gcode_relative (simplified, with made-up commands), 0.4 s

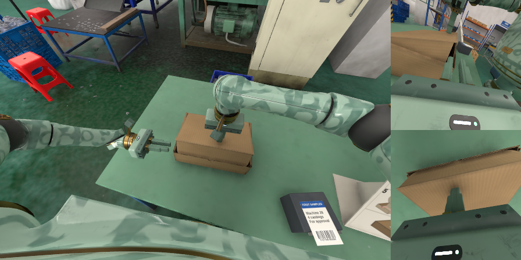R 418 -14 159, -1 0 -100, 0 100 0, 0. L 368 174 118, 3 -100 2, -99 -2 16, 15. Base. Head 11 54. Camera 121 14 609, 57 12 -81, 20 -98 0

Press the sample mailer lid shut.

T1 G91 G1 X-5.3 Y0.2 Z-27.3 A0.1 B-0.2 C-0.4 S0.5
T2 G91 G1 X7.9 Y18.0 Z19.5 A-5.1 B21.4 C14.5 S18.1
